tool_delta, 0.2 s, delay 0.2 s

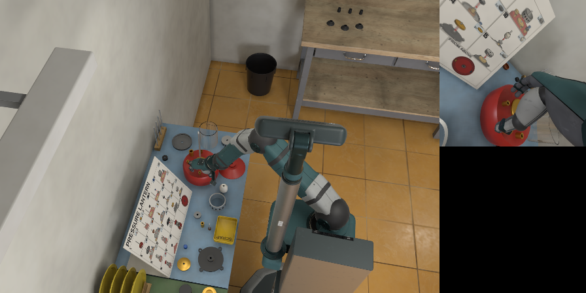R -88 1652 1033, 8 98 19, -91 0 41, 73, tips 15 3 125, 21 92 126, 4 89 126. Base. Camera 1763, 0 81 58, 100 0 0

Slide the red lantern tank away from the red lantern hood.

R499473502500500501506t500497500i500502500m500504500 B500500500
